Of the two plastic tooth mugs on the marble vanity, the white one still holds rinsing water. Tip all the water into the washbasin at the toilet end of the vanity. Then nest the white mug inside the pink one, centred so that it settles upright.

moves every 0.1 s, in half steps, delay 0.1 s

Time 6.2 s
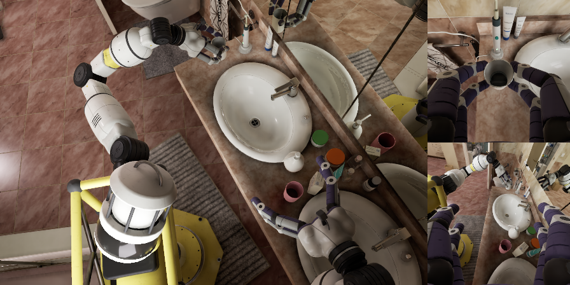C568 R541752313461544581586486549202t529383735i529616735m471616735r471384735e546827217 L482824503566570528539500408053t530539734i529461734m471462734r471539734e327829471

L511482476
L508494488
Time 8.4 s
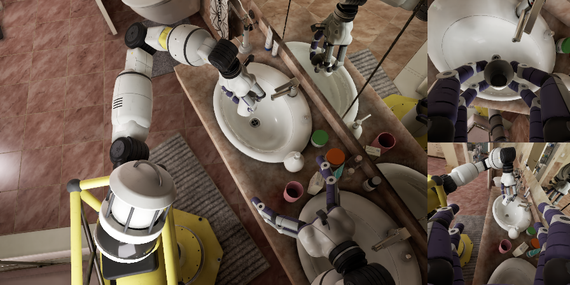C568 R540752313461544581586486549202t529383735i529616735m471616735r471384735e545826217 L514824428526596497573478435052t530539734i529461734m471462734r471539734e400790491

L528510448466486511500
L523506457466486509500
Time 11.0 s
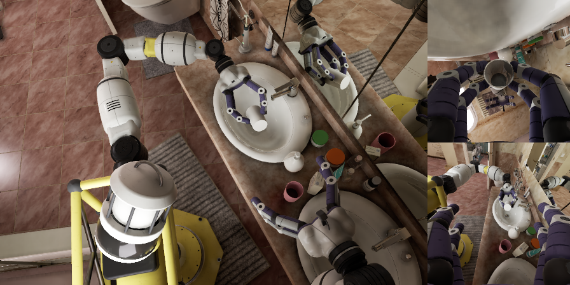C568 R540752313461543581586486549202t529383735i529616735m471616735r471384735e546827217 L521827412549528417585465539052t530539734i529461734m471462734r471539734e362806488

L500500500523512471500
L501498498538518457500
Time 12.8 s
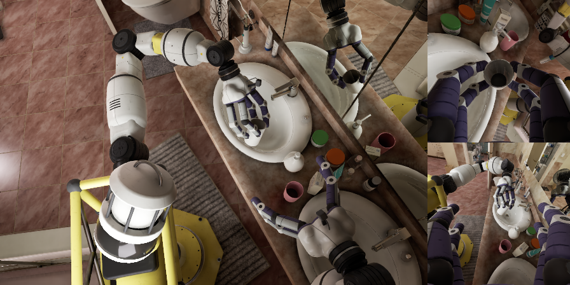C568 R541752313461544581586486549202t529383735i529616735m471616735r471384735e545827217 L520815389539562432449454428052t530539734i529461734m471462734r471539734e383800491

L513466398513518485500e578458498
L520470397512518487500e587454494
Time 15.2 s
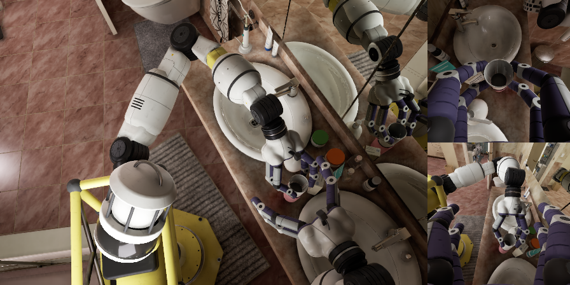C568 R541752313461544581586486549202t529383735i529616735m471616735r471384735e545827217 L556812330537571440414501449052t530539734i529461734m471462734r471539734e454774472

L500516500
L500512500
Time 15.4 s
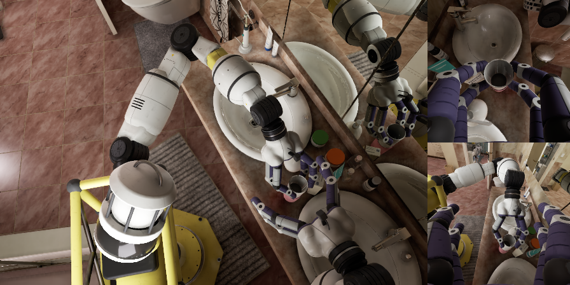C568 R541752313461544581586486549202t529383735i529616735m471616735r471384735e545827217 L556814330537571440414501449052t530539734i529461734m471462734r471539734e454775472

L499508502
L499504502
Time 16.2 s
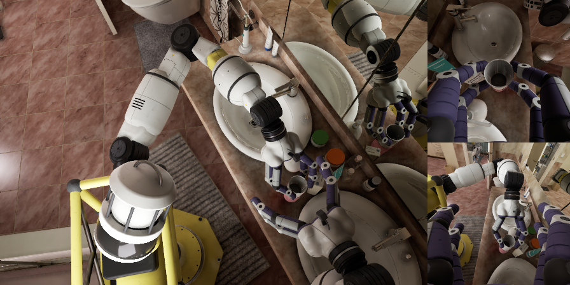C568 R541752313461544581586486549202t529383735i529616735m471616735r471384735e545827217 L556816330537571440414501449053t530539734i529461734m471462734r471539734e454776472

Lt500503500i500497500m500497500r500503500
Lt500505500i500495500m500495500r500505500
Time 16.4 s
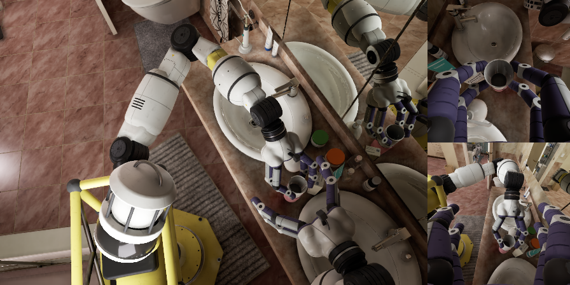C568 R541752313461544581586486549202t529383735i529616735m471616735r471384735e545827217 L556816330537571440414501449055t530540734i529460734m471460734r471540734e454776472

Lt500517500i500482500m500482500r500517500
Lt500527500i500473500m500472500r500527500
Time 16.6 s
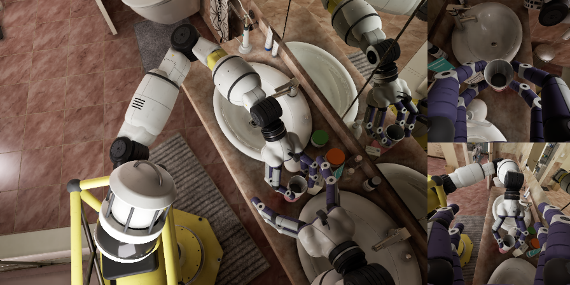C568 R541752313461544581586486549202t529383735i529616735m471616735r471384735e545827217 L556816330536571440414501449062t530544734i529457734m471457734r471543734e454776472

Lt500525500i500474500m500474500r500526500
Lr500516500
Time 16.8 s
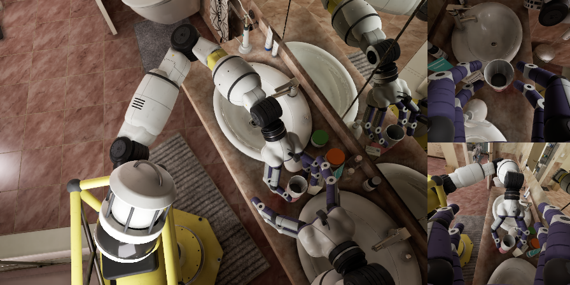C568 R541752313461544581586486549202t529383735i529616735m471616735r471384735e545827217 L556816330536571440414501449099t530563734i529439735m471439735r471561735e454776472

Li500494500
hold
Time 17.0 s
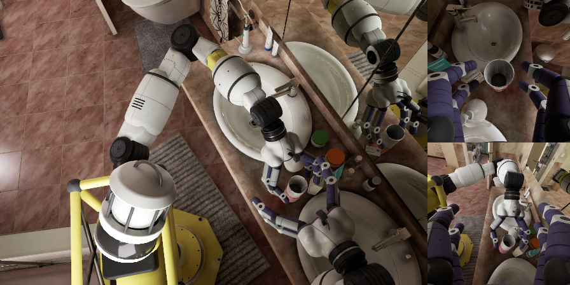C568 R541752313461544581586486549202t529383735i529616735m471616735r471384735e545827217 L556816330537571440414501449117t530571734i529429735m471430735r471571735e454776472

hold
hold
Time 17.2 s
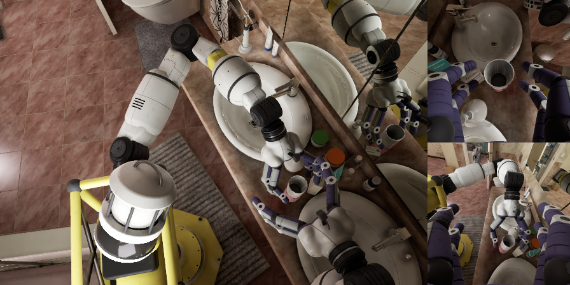C568 R541752313461544581586486549202t529383735i529616735m471616735r471384735e545827217 L556816330537571440414501449118t530572734i529429735m471429734r471571735e454776472

hold
hold
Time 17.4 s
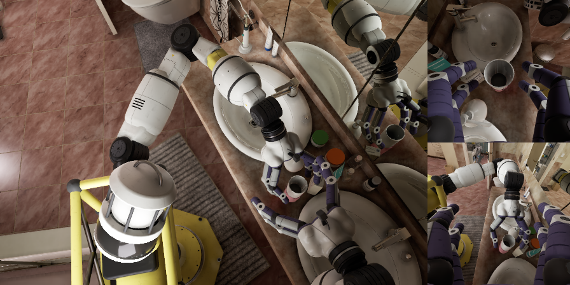C568 R541752313461544581586486549202t529383735i529616735m471616735r471384735e545827217 L556816330537571440414501449118t530572734i529429735m471429734r471571735e454776472

hold
hold
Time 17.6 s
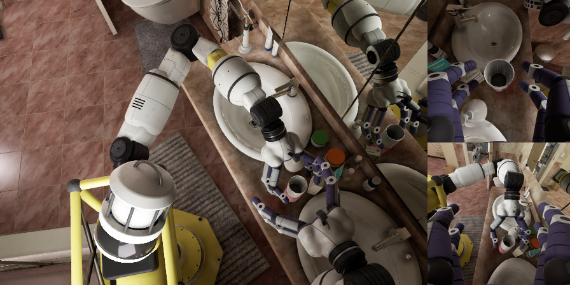C568 R541752313461544581586486549202t529383735i529616735m471616735r471384735e545827217 L556816330537571440414501449118t530572734i529429735m471429734r471571735e454776472

hold
L499498502
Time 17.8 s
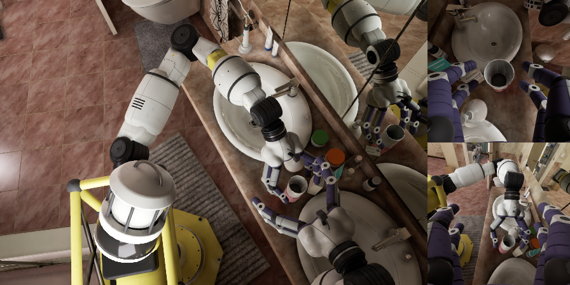C568 R541752313461544581586486549202t529383735i529616735m471616735r471384735e545827217 L556816330537571440414501449118t530572734i529429735m471429734r471571735e454776472

L496492507
L489482516
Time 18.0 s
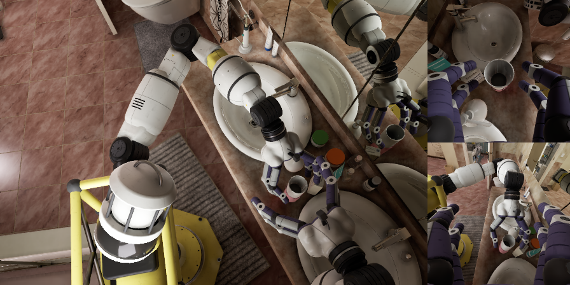C568 R541752313461544581586486549202t529383735i529616735m471616735r471384735e545827217 L556816330536571440414501449118t530572734i529429735m471429734r471571735e454776472

L481464530
L475448543e460488517
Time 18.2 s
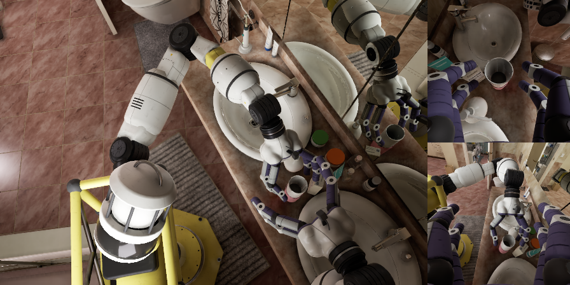C568 R541752313461543581586486549202t529383735i529616735m471616735r471384735e545827217 L554813333537571440414501449118t530572734i529429735m471429734r471571735e452776473

L468436551
L464430558
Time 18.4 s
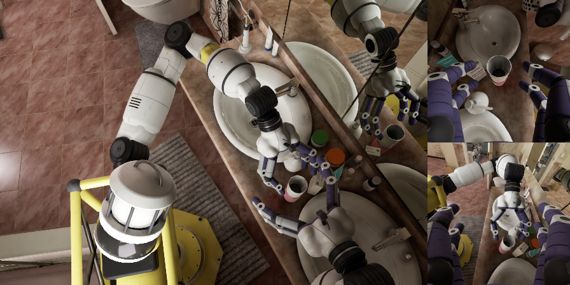C568 R541752313461543581586486549202t529383735i529616735m471616735r471384735e545827217 L551807338537571440414501449118t530572734i529428735m471429734r471571735e448775475

L467434557
L472444546
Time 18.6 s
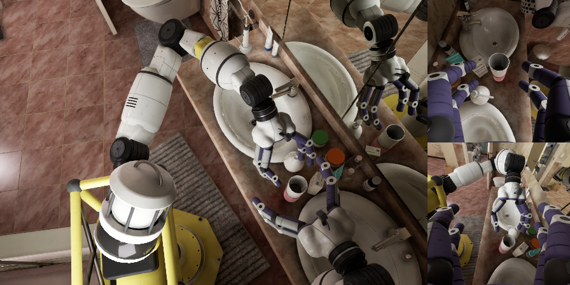C568 R541752313461543581586485549202t529383735i529616735m471616735r471384735e545827217 L547799344537571440414502448118t530572734i529428735m471429734r471571735e442774478

L480460532
L488476519
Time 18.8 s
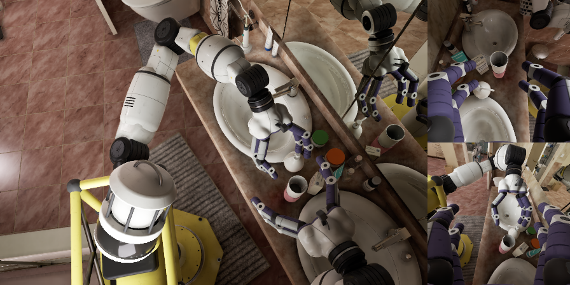C568 R541752313461543581586485549202t529383735i529616735m471616735r471384735e545827217 L544793349537571440414501449118t530572734i529428735m471429734r471571735e437774480

L495488509
hold
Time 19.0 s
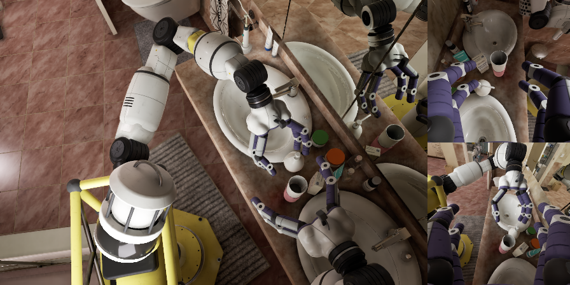C568 R540752313461543581586486549202t529383735i529616735m471616735r471384735e545827217 L543791351537571440414501449118t530572734i529428735m471429734r471571735e436774480

hold
hold
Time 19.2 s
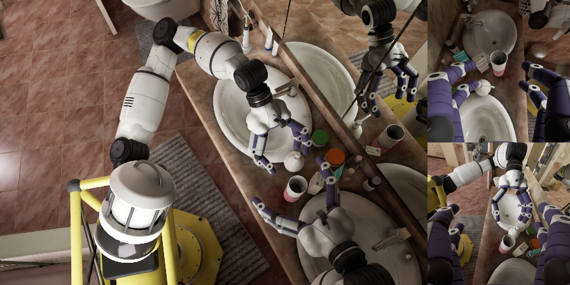C568 R541752313461543581586486549202t529383735i529616735m471616735r471384735e545827217 L543791351537571440414501449118t530572734i529428735m471429734r471571735e436774480

hold
hold
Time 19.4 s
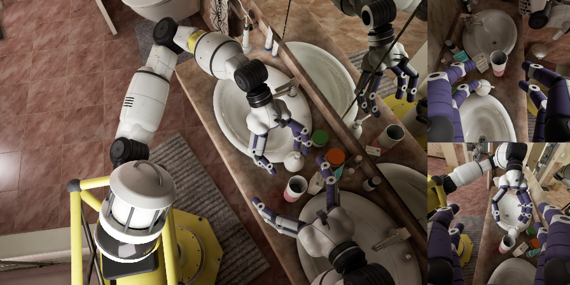C568 R541752313461544581586486549202t529383735i529616735m471616735r471384735e545827217 L543791351537571440414501449118t530572734i529428735m471429734r471571735e436774480

hold
hold
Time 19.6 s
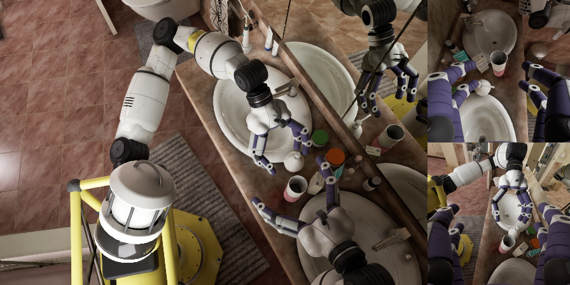C568 R540752313461544581586486549202t529383735i529616735m471616735r471384735e545827217 L543791351537571440414501449118t530572734i529428735m471429734r471571735e436774480

hold
hold
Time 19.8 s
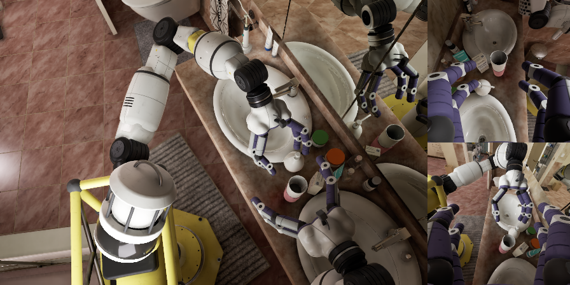C568 R540752313461544581586486549202t529383735i529616735m471616735r471384735e545827217 L543791351537571440414501449118t530572734i529428735m471429734r471571735e436774480

hold
hold
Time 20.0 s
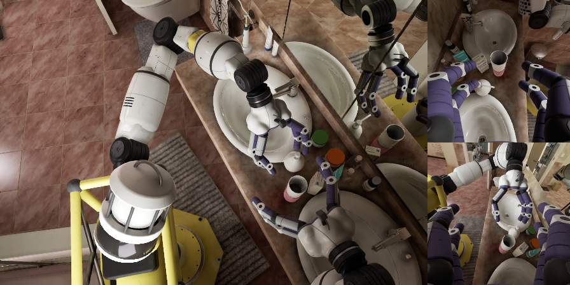C568 R540752313461544581586486549202t529383735i529616735m471616735r471384735e545827217 L543791351537571440414501449118t530572734i529428735m471429734r471571735e436774480

hold
hold
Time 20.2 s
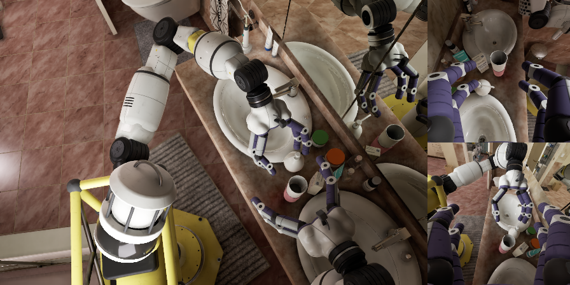C568 R540752313461544581586486549202t529383735i529616735m471616735r471384735e545827217 L543791351537571440414501449118t530572734i529428735m471429734r471571735e436774480

hold
hold
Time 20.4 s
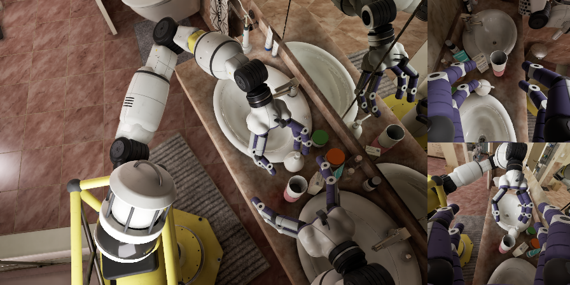C568 R540752313461544581586486549202t529383735i529616735m471616735r471384735e545827217 L543791351537571440414501449118t530572734i529428735m471429734r471571735e436774480

hold
hold
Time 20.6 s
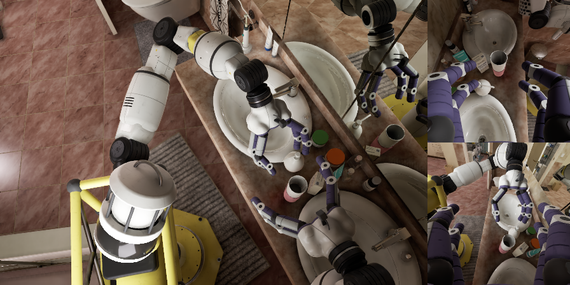C568 R540752313461544581586486549202t529383735i529616735m471616735r471384735e545827217 L543791351537571440414501449118t530572734i529428735m471429734r471571735e436774480

done
